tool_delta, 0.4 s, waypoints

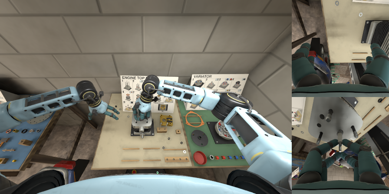R -37 499 251, -27 94 -22, 57 -3 -82, 6, tips 19 -11 130, 19 11 131, -19 5 129, -19 -5 129. L -244 523 269, 0 100 -1, 100 0 0, 112, tips 19 77 124, 19 -77 124, -19 -77 124, -19 77 125. Base. Head 0 52. Camera 1527, 0 79 62, 100 0 0

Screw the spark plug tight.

R507487496542496613494t500512495i500478489m500484492r500516492 L500500500500500500500t500501499i500500500m500500500r500500500 B500500500
